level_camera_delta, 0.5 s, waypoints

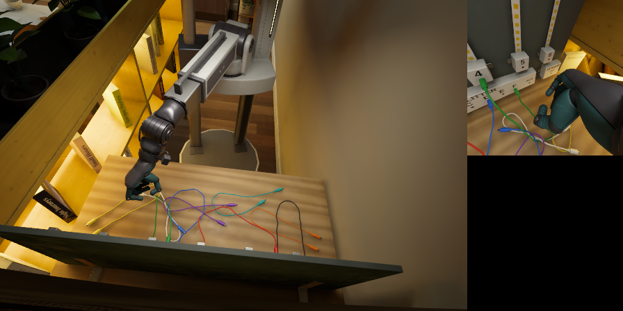R -209 711 325, 26 91 -31, -86 8 -49, 8, tips 18 29 104, 18 67 105, 6 36 87, -8 32 78, -18 32 70. Base. Camera 899, 8 81 58, 100 -9 0

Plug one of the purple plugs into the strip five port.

R472527542495476509499t500500500i500500499m500500500r500500500l500500500 B500500500
